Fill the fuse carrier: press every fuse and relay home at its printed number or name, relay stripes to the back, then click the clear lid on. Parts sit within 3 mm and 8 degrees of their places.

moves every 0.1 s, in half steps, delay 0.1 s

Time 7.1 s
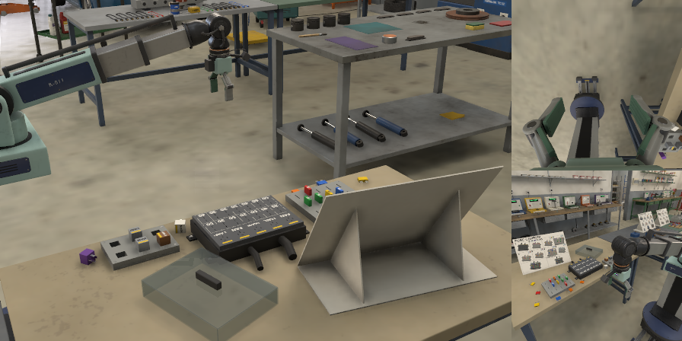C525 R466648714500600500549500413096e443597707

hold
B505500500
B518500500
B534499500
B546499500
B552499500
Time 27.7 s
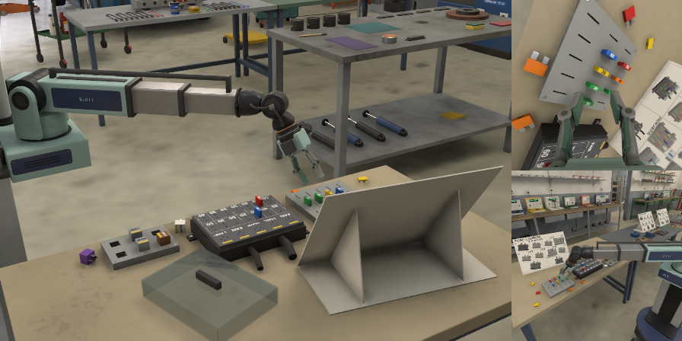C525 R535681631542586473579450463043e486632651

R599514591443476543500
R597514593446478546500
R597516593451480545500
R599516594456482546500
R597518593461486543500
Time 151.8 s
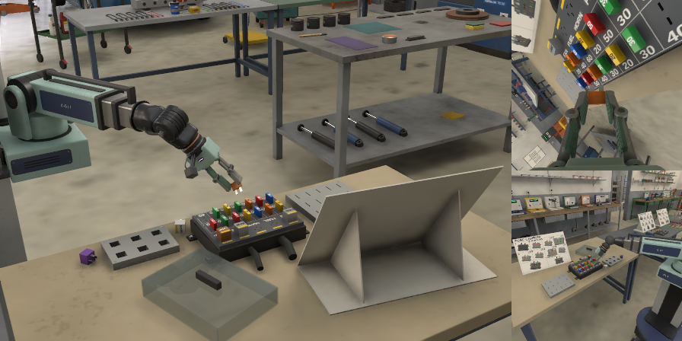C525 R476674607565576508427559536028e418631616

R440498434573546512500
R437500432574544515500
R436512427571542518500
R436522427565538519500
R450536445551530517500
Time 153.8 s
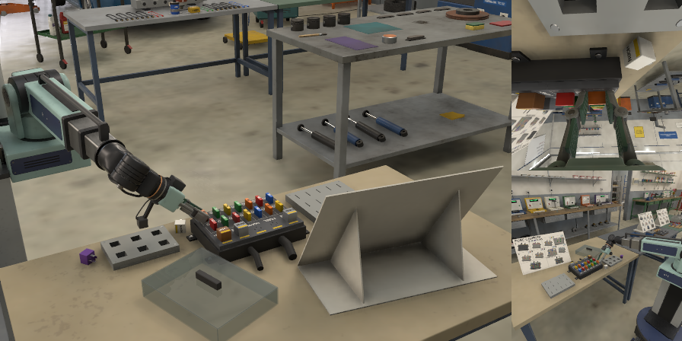C525 R457686587564569534452500588028e406644587

R502500501
R502498501
hold
R500498500
hold
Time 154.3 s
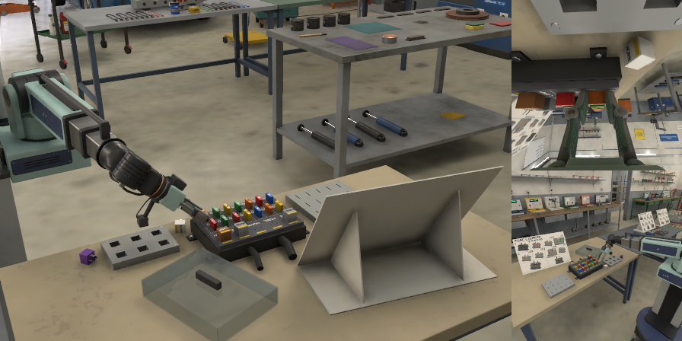C525 R458686587562571534452500588028e407643587

hold
hold
R500498500500500500512
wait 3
R500498500
R500482500497500503500
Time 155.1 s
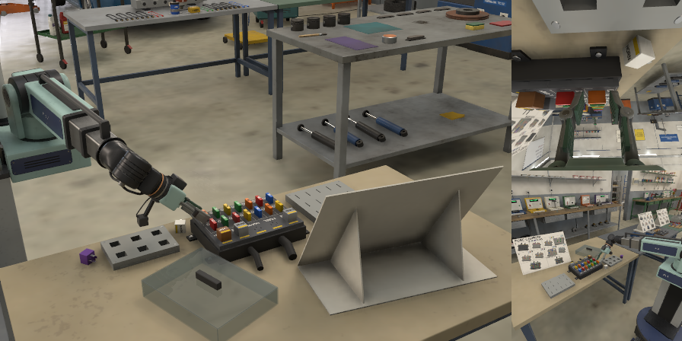C525 R458685587562571534452500588040e407643587

R498464499494500510500
R497460500484500531500
R496468499474500549500
R497476497466500563500
R495482496463500566500
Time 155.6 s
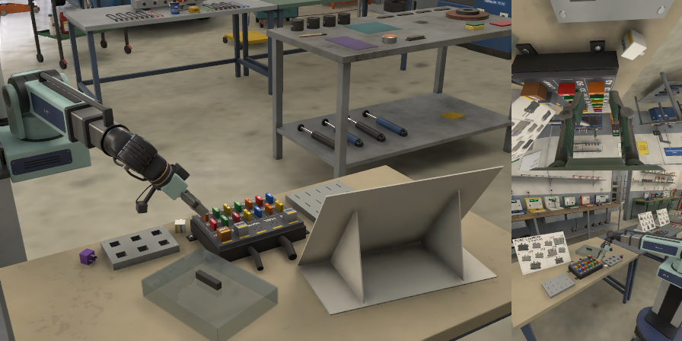C525 R457680587551581528452500588040e411633590

R494482495463500566500
R495482496466502563500
R495482496472502552500
R497484497481500539500
R498490499489500522500
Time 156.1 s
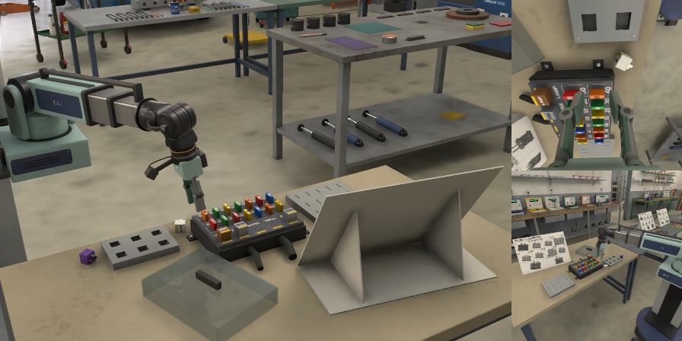C525 R456676586510599505452500588040e431621599

hold
hold
hold
hold
B498500500
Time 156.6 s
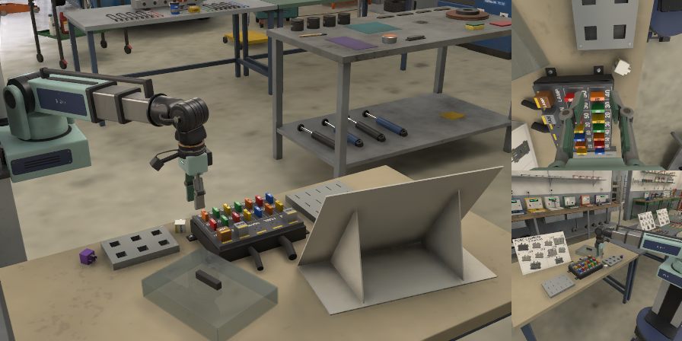C525 R456675586500600500452500588040e436620601

B492500500
B482500500
B472501500
B463501500
R497498500 B455501499
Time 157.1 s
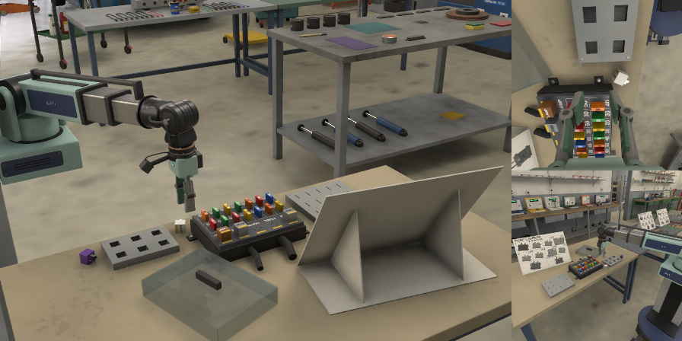C525 R446675581500600500452500588040e426620596

B448501499
B442501500
B438501500
R500500500 B434501500
B431502500
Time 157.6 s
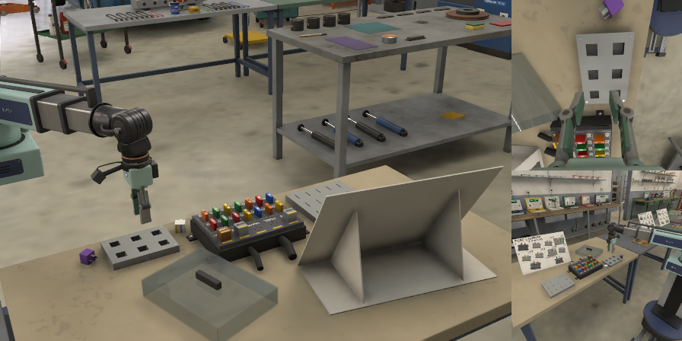C525 R422675568500600500453500588040e405620584

B429502500
B430501500
B431501500
B434501499
B438501499
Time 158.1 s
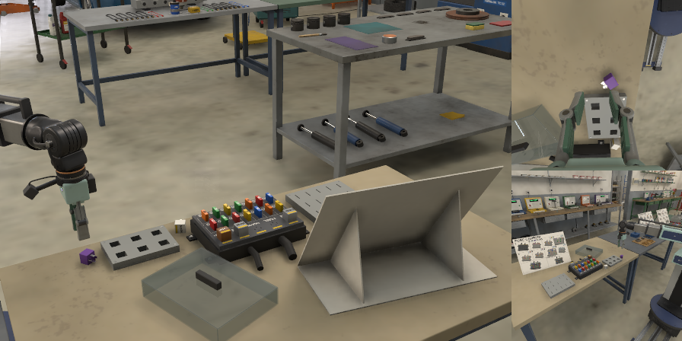C525 R386675548500600500453500588040e366620563

B443501500
B449501500
B456501500
B465501500
B474500500
